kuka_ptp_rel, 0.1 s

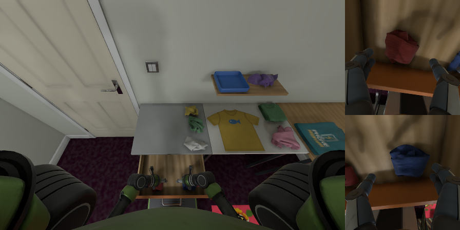R joints -27 -41 116 40 -59 105, 176 -103 761, 0 0 -100, -8 -100 0, 120, tips 0 -69 146, 12 68 146, -12 67 147. L joints -25 -43 117 41 -56 106, 174 112 760, 0 -1 -100, 16 -99 1, 120, tips 0 69 146, 12 -68 146, -12 -67 147. Torso joints 673. Base. Head 0 55. Camera 101 0 1668, 57 0 -82, 0 -100 0

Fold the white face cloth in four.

R: PTP_REL {A1 -0.06, A2 -0.14, A3 0.60, A4 -0.18, A5 -0.31, A6 0.39}
R: GRIP(120.5)
L: PTP_REL {A1 0.00, A2 -0.13, A3 0.54, A4 -0.16, A5 -0.31, A6 0.31}
L: GRIP(120.1)
